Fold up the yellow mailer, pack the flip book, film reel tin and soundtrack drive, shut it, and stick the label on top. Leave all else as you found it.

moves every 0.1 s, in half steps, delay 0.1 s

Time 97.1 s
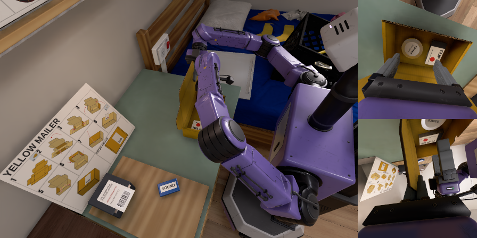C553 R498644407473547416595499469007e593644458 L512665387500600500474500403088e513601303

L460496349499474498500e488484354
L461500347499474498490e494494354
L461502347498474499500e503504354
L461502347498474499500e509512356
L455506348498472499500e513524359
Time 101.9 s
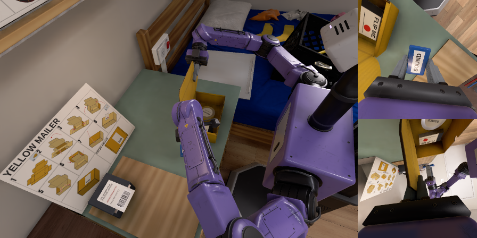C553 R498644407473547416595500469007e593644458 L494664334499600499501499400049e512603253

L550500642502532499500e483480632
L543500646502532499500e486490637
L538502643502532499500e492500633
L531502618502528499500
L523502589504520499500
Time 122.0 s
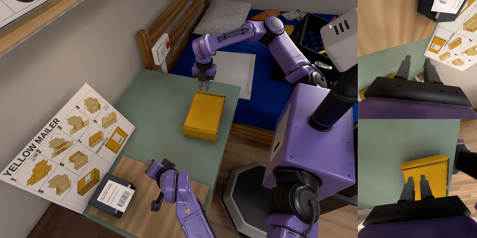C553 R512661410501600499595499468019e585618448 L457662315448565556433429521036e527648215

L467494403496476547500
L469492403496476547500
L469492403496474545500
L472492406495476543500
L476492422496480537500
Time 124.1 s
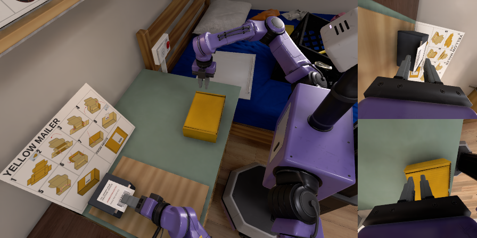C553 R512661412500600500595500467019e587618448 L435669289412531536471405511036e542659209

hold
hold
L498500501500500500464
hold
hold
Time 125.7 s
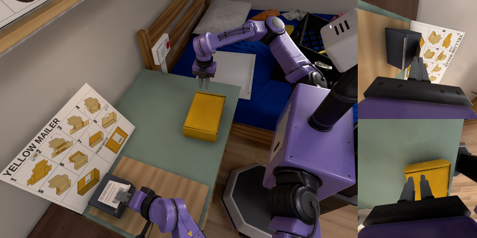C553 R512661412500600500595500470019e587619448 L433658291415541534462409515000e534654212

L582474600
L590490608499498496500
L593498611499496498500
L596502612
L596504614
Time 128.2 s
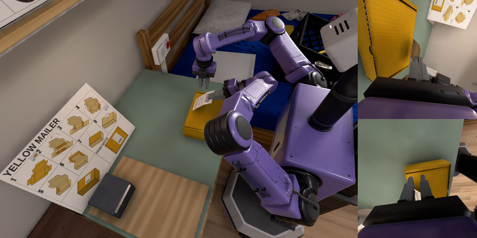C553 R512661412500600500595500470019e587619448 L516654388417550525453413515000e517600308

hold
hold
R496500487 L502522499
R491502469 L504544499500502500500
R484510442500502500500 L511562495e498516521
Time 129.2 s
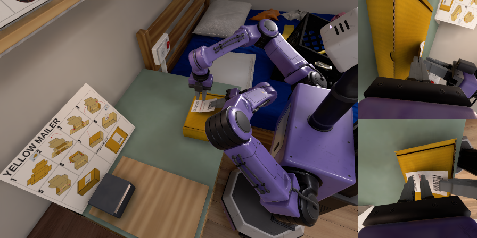C553 R507666396500600501595500469019e578618443 L519667387417550526453413515000e518602313

R494550477
R497542490
R499526496 L502502499
R499520498
hold
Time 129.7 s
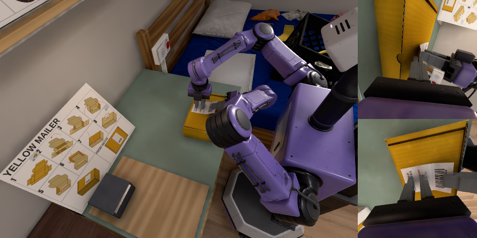C553 R506673392500600500595500469019e574620441 L520670387417550526453413516000e519603315

hold
hold
L502494499500500500510
L508490498500500500509
L527484492
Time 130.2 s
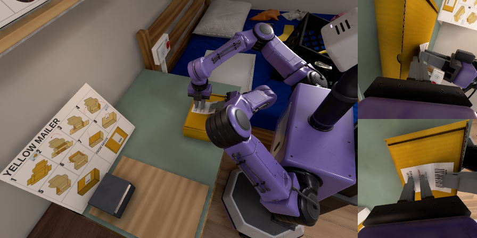C553 R506673392500600500595500469018e574621441 L520670387418550526452413515010e518603315

R500512500 L547476483499500498500e528476496
R502494499 L552466469496500487500e512474476
R512474497 L546458450490500472500e485480446
R550468484 L520458422487500460500e448490404
R586472472 L495464400486500456500e429504379
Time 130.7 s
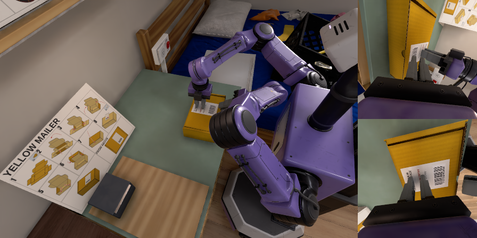C553 R506672392500600500595500469019e574620441 L528664382422557525445418518009e521599312

R586498472 L485476417490500465500
R561522481 L487488447
R533534493
R514536498
R506526500
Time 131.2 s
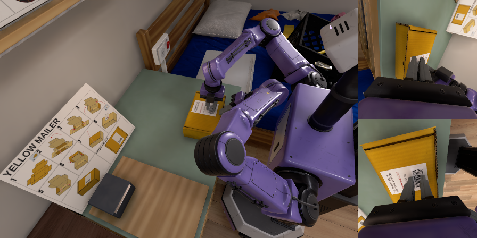C553 R519673388499600500595501469019e581618445 L527660370434572522432430522009e511600296

hold
hold
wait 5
L496500501
hold
hold
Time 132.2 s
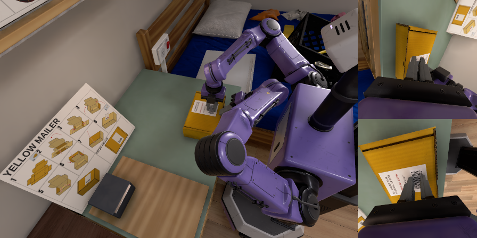C553 R519674388498600501595502469019e581618445 L527660369434572522432430522009e511600295

hold
hold
R509478516e512500507 L465488470
R515444537499500496540e530490512 L431474438500500500540
R522424571499500498540 L402462411500500500540
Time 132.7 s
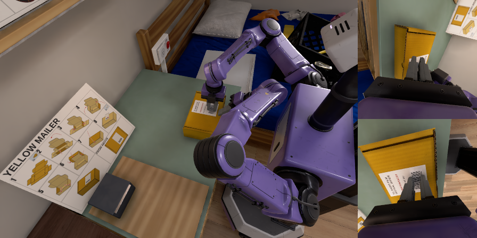C553 R520673389499600501595501469019e581619445 L524659368434572522432430522011e510600294

R531422597499500498540 L393458399500500500540e457552346
R539432616499500498528 L392458395498500501531e466564341
R540440628 L393460401e481570350
R541442632 L410468417498498501500e493564377
R540444628 L432476436
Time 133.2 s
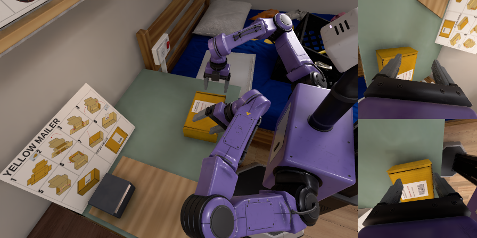C553 R526659409499600500595500469080e595618451 L503651349434572522432431523080e502611265

R534454607 L460486461
R527466580 L480492481
R515480548
hold
R503496510
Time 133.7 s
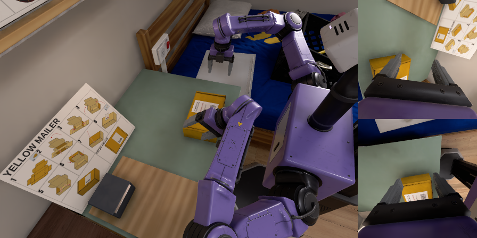C553 R531652425500600499595500469080e607619455 L497649343434572521432431522080e502617254

R501498504
hold
hold
hold
hold
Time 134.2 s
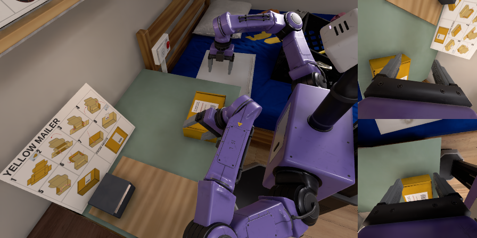C553 R532651426500600500595500469080e607619455 L497649343434572521432431522080e502617254

hold
L502500499
hold
hold
hold
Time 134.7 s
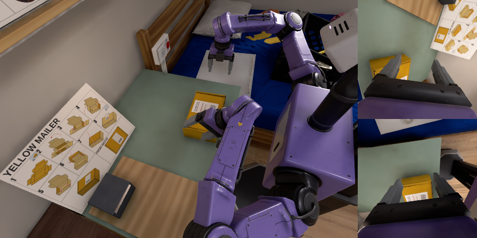C553 R532651426500600500595500469080e607619455 L497649343434572521432430522080e502617254

done
